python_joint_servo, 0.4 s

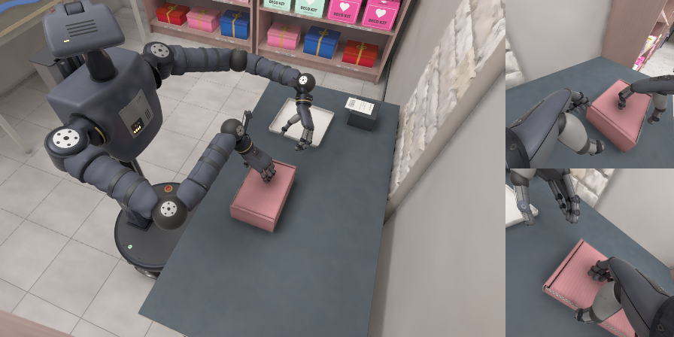R joints 74 10 -78 96 47 -91 81, 518 73 98, -13 8 -99, 99 2 -13, 69, tips 15 3 124, 21 90 126, 4 85 125, -13 91 122, -28 92 108. L joints 65 49 -60 70 120 -69 -9, 592 214 140, -38 -58 -72, -84 55 0, 72, tips 15 -3 125, 21 -90 126, 4 -90 125, -13 -91 122, -27 -92 108. Torso joints 640. Base. Camera 733 -560 987, -21 57 -80, 93 36 1
right.servo_j([1.290, 0.173, -1.365, 1.680, 0.812, -1.591, 1.416])
right.gripper.move(0.069)
right.move_thumb(0.015, 0.003, 0.124)
right.move_index(0.021, 0.090, 0.126)
right.move_middle(0.004, 0.085, 0.125)
right.move_ring(-0.013, 0.091, 0.122)
right.move_little(-0.028, 0.092, 0.108)
left.servo_j([1.135, 0.853, -1.041, 1.227, 2.099, -1.196, -0.162])
left.gripper.move(0.072)
left.move_thumb(0.015, -0.003, 0.125)
left.move_index(0.021, -0.090, 0.126)
left.move_middle(0.004, -0.090, 0.125)
left.move_ring(-0.013, -0.091, 0.122)
left.move_little(-0.027, -0.092, 0.108)
torso.move(0.640)
base.move(0.000, 0.000, 0.000)

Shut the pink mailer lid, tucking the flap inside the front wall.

right.servo_j([1.286, 0.175, -1.366, 1.678, 0.817, -1.589, 1.414])
right.gripper.move(0.073)
right.move_middle(0.004, 0.092, 0.127)
left.servo_j([1.135, 0.853, -1.040, 1.224, 2.097, -1.197, -0.168])
left.gripper.move(0.071)
left.move_thumb(0.015, -0.005, 0.125)
left.move_index(0.021, -0.089, 0.126)
left.move_middle(0.004, -0.088, 0.125)
left.move_ring(-0.013, -0.089, 0.122)
left.move_little(-0.027, -0.089, 0.109)
